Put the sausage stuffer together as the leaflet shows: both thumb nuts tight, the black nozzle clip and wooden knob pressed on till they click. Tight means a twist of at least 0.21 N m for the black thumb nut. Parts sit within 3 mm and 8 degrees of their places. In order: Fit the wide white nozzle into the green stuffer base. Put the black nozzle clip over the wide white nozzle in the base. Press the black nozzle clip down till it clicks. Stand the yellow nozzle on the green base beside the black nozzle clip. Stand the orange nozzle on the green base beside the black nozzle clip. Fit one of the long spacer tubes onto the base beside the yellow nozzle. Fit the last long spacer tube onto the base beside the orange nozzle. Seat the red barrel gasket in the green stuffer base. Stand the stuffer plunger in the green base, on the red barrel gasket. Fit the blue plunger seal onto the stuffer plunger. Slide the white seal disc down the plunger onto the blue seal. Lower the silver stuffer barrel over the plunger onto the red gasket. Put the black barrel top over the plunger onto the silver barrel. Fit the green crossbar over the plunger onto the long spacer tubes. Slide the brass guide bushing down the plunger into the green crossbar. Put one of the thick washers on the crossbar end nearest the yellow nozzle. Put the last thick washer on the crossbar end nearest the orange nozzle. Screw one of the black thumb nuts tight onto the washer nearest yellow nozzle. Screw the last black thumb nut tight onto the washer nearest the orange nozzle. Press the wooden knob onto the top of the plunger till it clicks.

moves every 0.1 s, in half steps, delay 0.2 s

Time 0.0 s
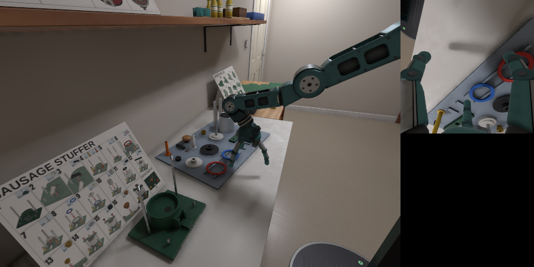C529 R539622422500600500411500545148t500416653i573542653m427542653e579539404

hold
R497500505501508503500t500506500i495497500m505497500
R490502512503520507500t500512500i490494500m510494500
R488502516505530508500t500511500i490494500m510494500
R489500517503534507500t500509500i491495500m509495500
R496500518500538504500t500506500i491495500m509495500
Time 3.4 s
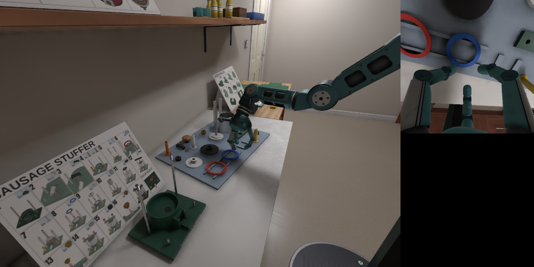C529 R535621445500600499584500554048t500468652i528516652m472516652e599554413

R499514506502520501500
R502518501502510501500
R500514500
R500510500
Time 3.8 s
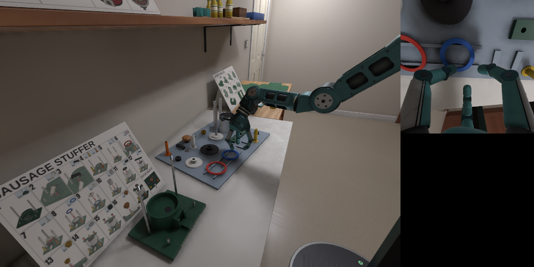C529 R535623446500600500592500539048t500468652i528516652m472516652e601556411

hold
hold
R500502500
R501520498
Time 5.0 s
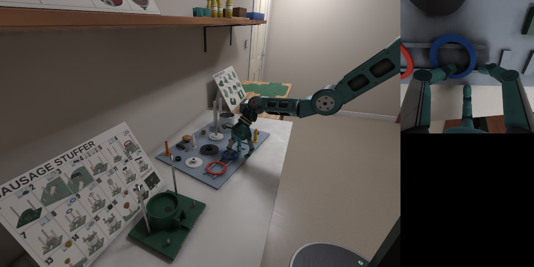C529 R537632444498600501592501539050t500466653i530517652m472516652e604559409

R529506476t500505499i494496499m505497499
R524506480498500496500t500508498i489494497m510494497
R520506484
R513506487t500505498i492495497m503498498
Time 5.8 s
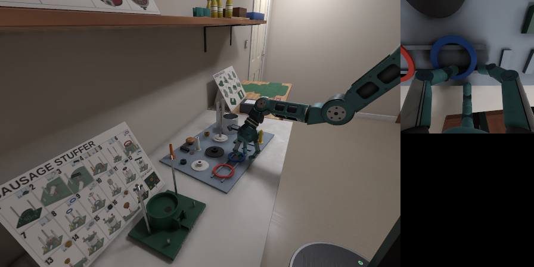C529 R542632440499600501592500539041t500471652i528516652m478512651e609564404

R505490496t500498501i499500500m497502501
R500474500
R491456506496502507500t500499500i499499500
R484448514495502516500t500499500m498501501
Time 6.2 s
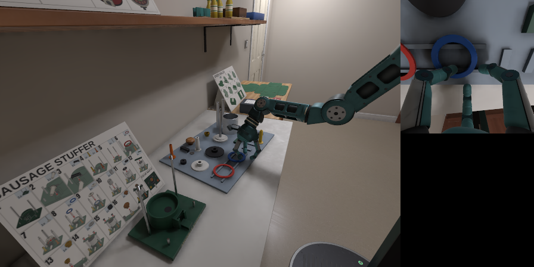C529 R543630440500600500592500539046t500469652i529517652m474515652e609564405

R482454514491504522500m498501501
R480460516491504525500
R483468513492504524500
R486474510494502517500
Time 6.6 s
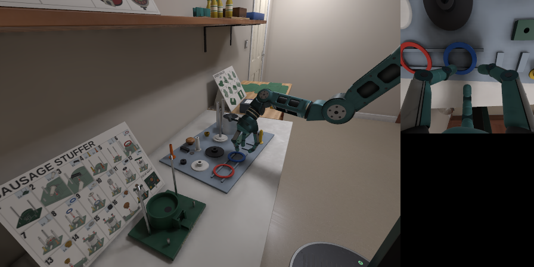C529 R539621443485599495592515537047t500468652i528516652m473516653e611564406

R492484505
R497494501498500503500
hold
hold
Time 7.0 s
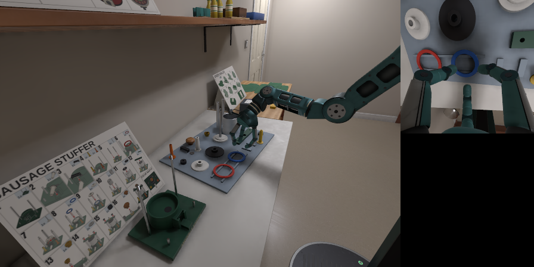C529 R537617444477597493590524535048t500468652i528516652m473516653e612564408

B500500501
B500500510
B500500527
R498498499 B500500545
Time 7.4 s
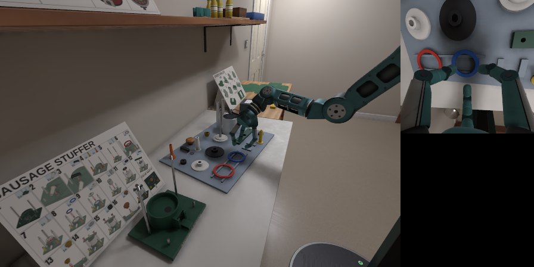C529 R536617443477597492590524536048t500468652i528516652m473516653e612564407

R498498496 B500500559
R498500496 B500500565
B500500563
B500500554
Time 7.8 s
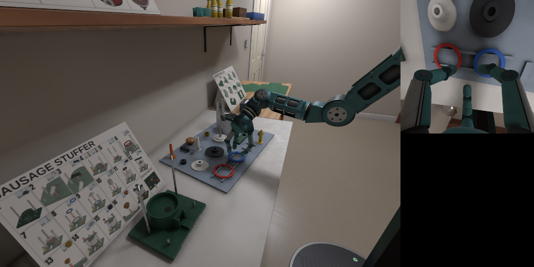C529 R526617423479597489584524549048t500468652i528516652m473516653e606564399

B500500539
B500500521
R501500503 B506500505
R501500503 B518500499
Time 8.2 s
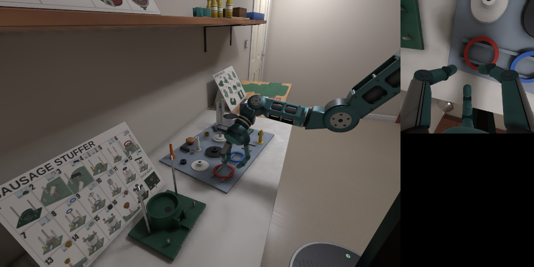C529 R520617406480597487577524559048t500468652i528516652m473516653e602564392

B534500498
B548500499
B556500499
B558500500
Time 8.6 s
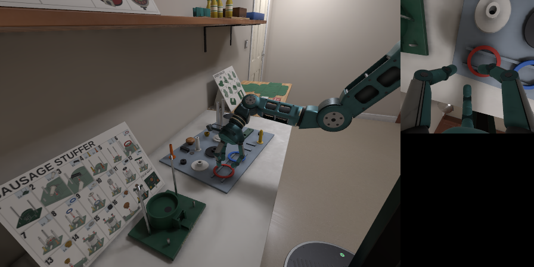C529 R509616409480597487577524559048t500468652i528516652m473516653e590564394

B553500500
B543500500
B528500500
B512500499
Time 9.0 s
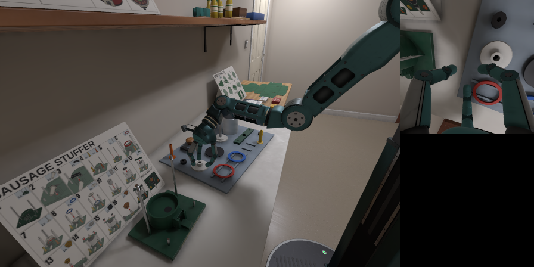C529 R485618413481597486577523559048t500468652i528516652m473516653e569564399

B502500489
B499500472
R505496503 B499500453
B499500440
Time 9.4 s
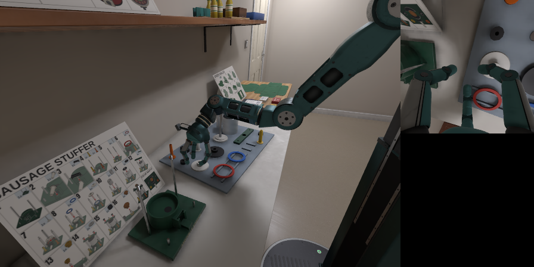C529 R485617418480597487579524556048t500468652i528516652m473516653e567564401

B500500435
R498502503 B501500436
R502500501 B500500445
B500500459
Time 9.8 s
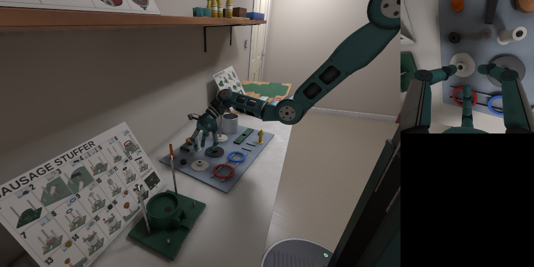C529 R495617443478597491588524541048t500468652i528516652m473516653e573564411

R500498496 B500500478
hold
R495502497
hold
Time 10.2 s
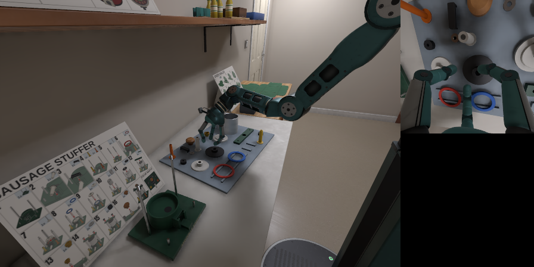C529 R501617453477597492591524534048t500468652i528516652m473516653e576564415

hold
hold
R499496502499500502500
R493484507495502511500
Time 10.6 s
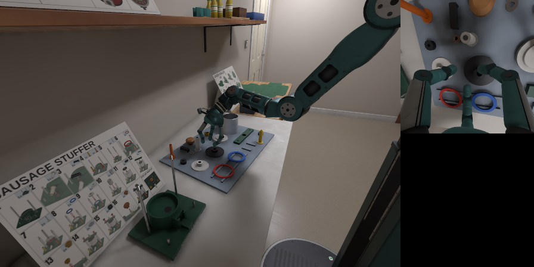C529 R501617452477597493591524535048t500468652i528516652m473516653e576564415

R484468514493504522500
R479460518491506530500
R477456518490506534500
R477456518489506536500
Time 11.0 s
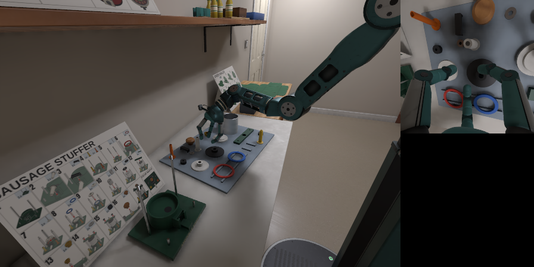C529 R497612454465593489588537531048t500468652i528516652m473516653e577563416

R477456518489506536500
R477456518488506535500
R477456518488506535500
R476456520489506536500
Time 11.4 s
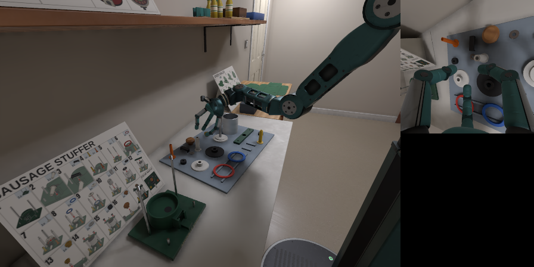C529 R492602458442580484576560524048t500468652i528516652m473516653e579563419

R477458518489506536500
R479462518491506530500
R482468514492506524500
R489482507496504514500
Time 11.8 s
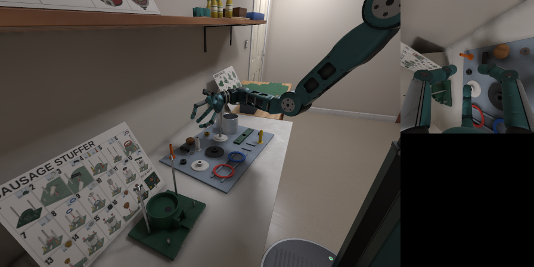C529 R487593462424562481560578515048t500468652i528516652m473516653e579562422

R496494502
hold
hold
R501504498
R501516498e500516500
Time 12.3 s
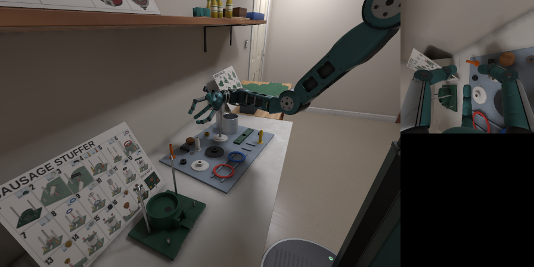C529 R485590463420557482556582513048t500468652i528516652m473516653e579561423

R501534498e499532502
R500548500e498540503
R499550502e498540503
R499546502e498540503
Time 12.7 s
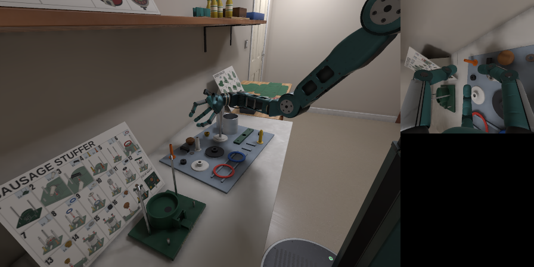C529 R485596463420557482556582513048t500468652i528516652m473516653e579566423

R500542500e499542502
R501540498e500542500
R501538498e500542500
R500536500e500540500
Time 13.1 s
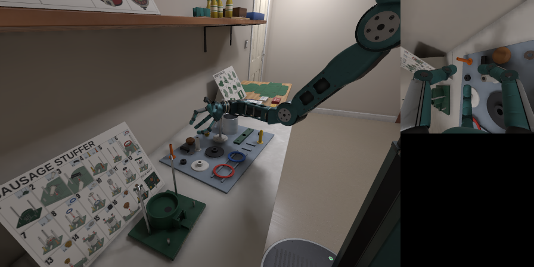C529 R485606463420557482556582513048t500468652i528516652m473516653e579575423

R500526500e500542500
Re500526500
R500502500
hold
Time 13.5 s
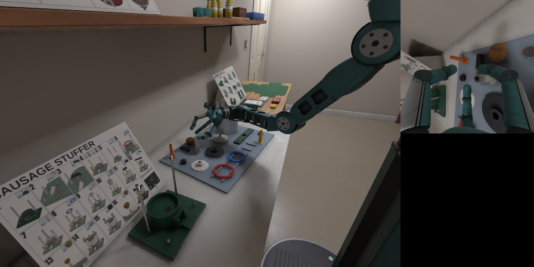C529 R485611463420557481556582513048t500468652i528516652m473516653e579582422

hold
hold
R498516499
R498534499500498500500
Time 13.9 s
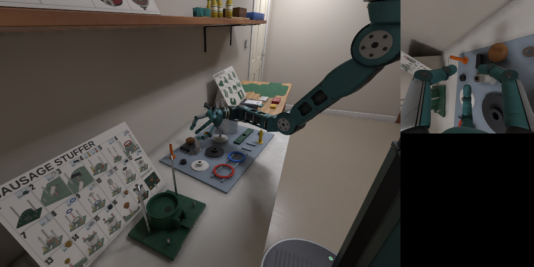C529 R485611463420557482556582513048t500468652i528516652m473516653e579582422

R501542498
R502540501
R500534500
R500522500
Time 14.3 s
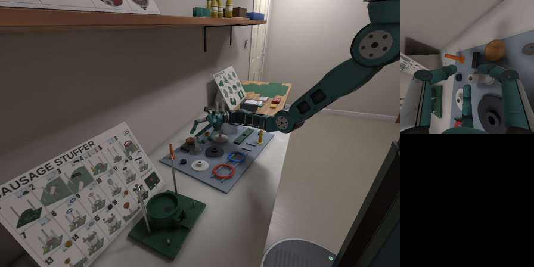C529 R485619462420557481556582513048t500468652i528516652m473516653e577580425

R500514500
R500510500
hold
R500502500
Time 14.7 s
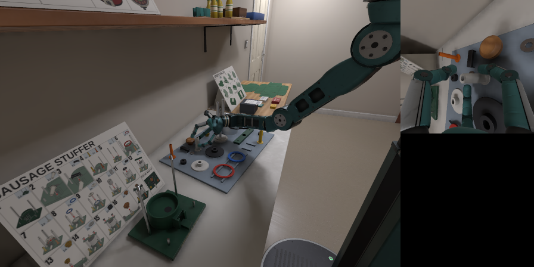C529 R485622463420557481556582514048t500468652i528516652m473516653e576579426

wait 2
Ri495497501m506497500
Rm505497501
hold
Ri495497501m505497501
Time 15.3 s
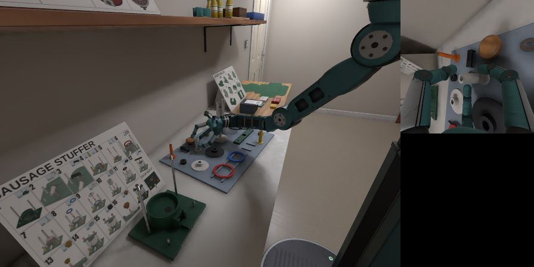C529 R485622463420557481556582514045t500468652i526515653m475515653e576579426

Ri495497500m506497500
Ri494497500m506496499
Ri493496499m507496499
Ri494497499
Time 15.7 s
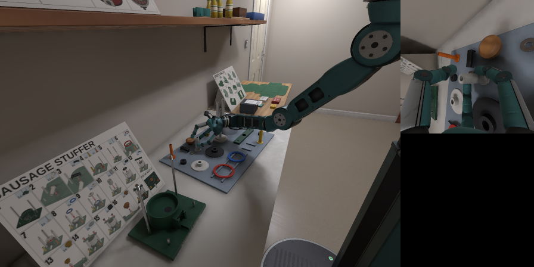C529 R485622463420557481556582514036t500468652i521512654m481511654e576579426

Ri494496498m505497499
Ri492495497m507496497
Ri491495496m509495496
Ri490494496m510494495
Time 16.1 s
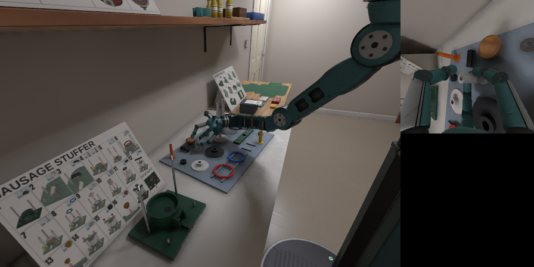C529 R485622463420557481556582514031t500468652i517510654m484510654e576579426

R500496500i490494495
R500478500m510494495
R502460497503496499500
R507458481511486497500
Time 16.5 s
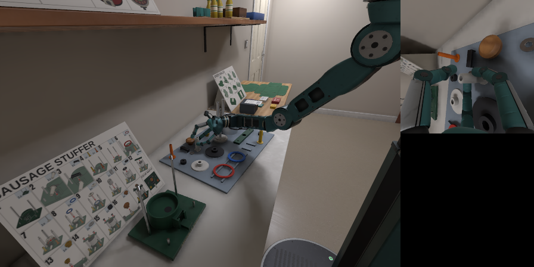C529 R485622463420557481556582514030t500468652i516510654m484509654e577579425

R512468465519478496500
R517482450525472494500
R520490442527470495500
R523496437527470495500
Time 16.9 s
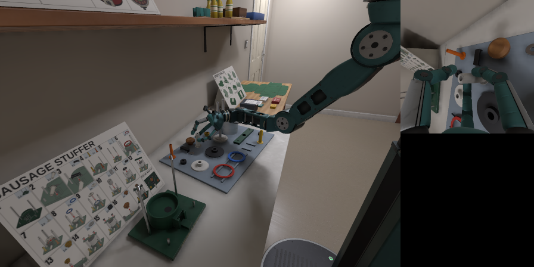C529 R487614458424561478555579527030t500468652i516509653m484509654e579582422

R520496437525470497500
R520498437525470497500
R518498438525470497500
R516498437525470497500
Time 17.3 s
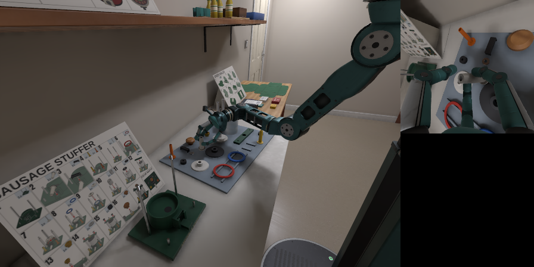C529 R492614445431568476549569553030t500468652i516509653m484509654e581586416

R513498437525470497500
R513500437527470498500
R513500437526470500500
R512500439526470500500
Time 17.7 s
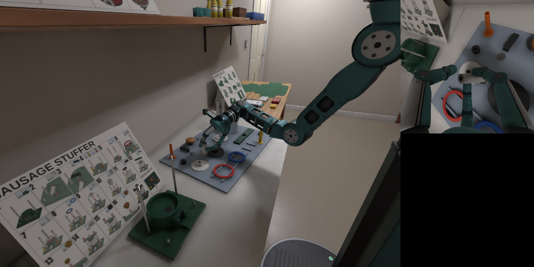C529 R495614432437574475537556574030t500468652i516509653m484509654e582589410

R510500438524470499500
R508500439526470500500
R506500438526470500500
R504498437525470502500
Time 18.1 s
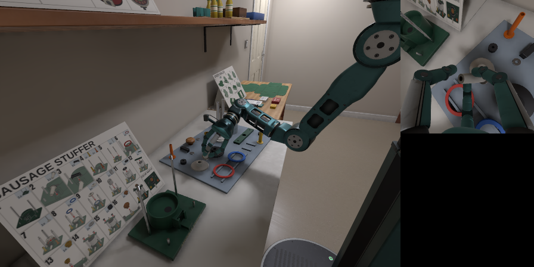C529 R498614419443579477519540590030t500468652i516509653m484509654e582591404

R504498437525470502500
R503498436527470503500
R500498436527472503500
R498498435527472503500
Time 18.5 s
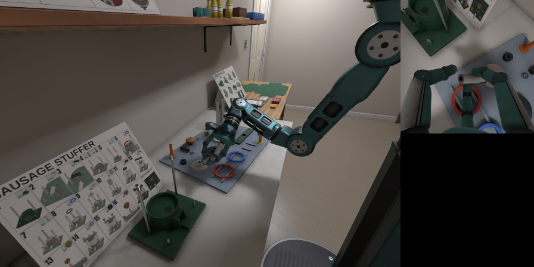C529 R499614406446582481499522598030t500468652i516509653m484509654e582592399

R497498434527472503500
R490496430527472505500
R484492428527474510500
R480490426527474510500
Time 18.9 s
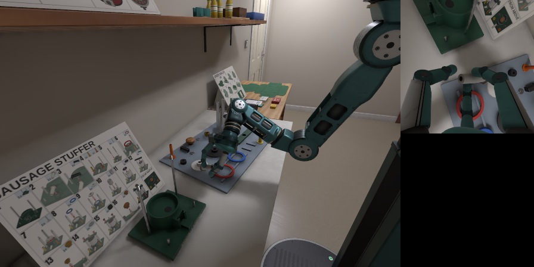C529 R498613393447584487479502598030t500468652i516509653m484509654e580592393

R479492425527474510500
R476492421527474510500
R476494421527474510500
R474494420527474510500
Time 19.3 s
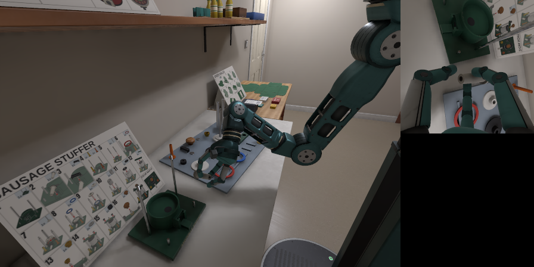C529 R494612377443582494462480590030t500468652i516509653m484509654e577592386

R476496421528474508500
R477500420527474505500
R480504423527474505500
R484514431527474503500
